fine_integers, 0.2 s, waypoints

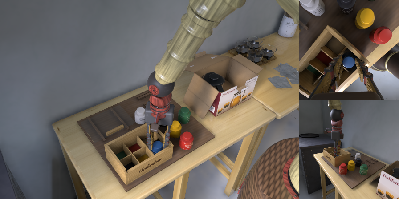R 515 46 838, 0 0 -100, -88 -48 0, 38. Camera 144 580 1640, 45 -58 -67, -78 -62 1
51531,4642,83844,-27004,16051,86,3780

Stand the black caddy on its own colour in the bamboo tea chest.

51622,4633,86071,-26991,16043,66,3781
